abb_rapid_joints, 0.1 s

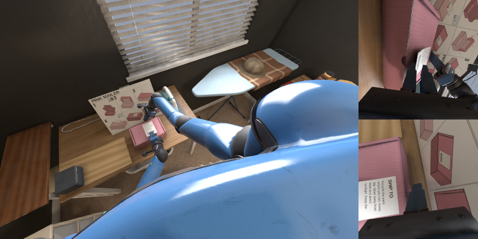R joints -9 37 43 34 -75 89, 636 -9 69, 3 54 -84, 100 2 5, 0. L joints -49 -8 97 -53 -57 -22, 474 -12 101, 87 2 -50, 50 1 87, 14. Torso joints 710. Base. Camera 92 -30 861, 46 -23 -86, -44 -90 0
T_ROB_R: MoveAbsJ [-8.8,37.3,42.8,33.5,-75.2,89.2], vmax, fine, tool0;
T_ROB_R: g_MoveTo 0.0;
T_ROB_L: MoveAbsJ [-49.3,-7.6,97.5,-53.5,-56.6,-22.1], vmax, fine, tool0;
T_ROB_L: g_MoveTo 14.4;
Set_torso [710.3];
Set_base [0.0,0.0,0.0];

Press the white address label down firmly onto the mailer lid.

T_ROB_R: MoveAbsJ [-8.8,36.5,44.2,33.4,-77.2,90.6], vmax, fine, tool0;
T_ROB_L: MoveAbsJ [-49.8,-8.6,100.5,-49.3,-58.8,-26.1], vmax, fine, tool0;
Set_base [-0.1,-0.1,0.0];
